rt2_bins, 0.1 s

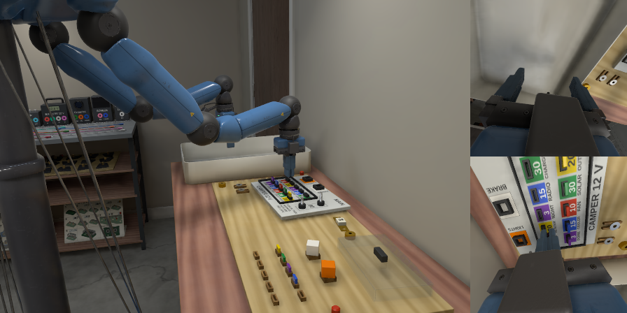R 629 -298 75, 0 0 -100, -90 44 0, 4. L 616 20 134, 0 0 -100, -34 -94 0, 94. Base. Camera -293 -1116 497, 62 74 -28, 76 -65 -4

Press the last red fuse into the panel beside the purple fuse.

0 134 133 125 128 128 128 254 128 128 128 128 128 128 0 128 128 128
